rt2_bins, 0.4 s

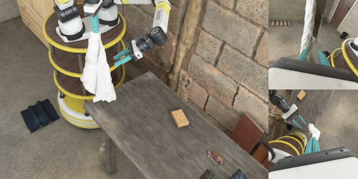R 590 -224 560, 7 0 -100, 64 -77 4, 2. L 606 -121 329, -37 -74 -56, -90 44 0, 40. Camera 1624 -769 1379, -55 42 -73, 58 82 3

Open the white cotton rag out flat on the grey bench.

0 128 128 128 128 128 128 255 123 126 129 128 128 128 174
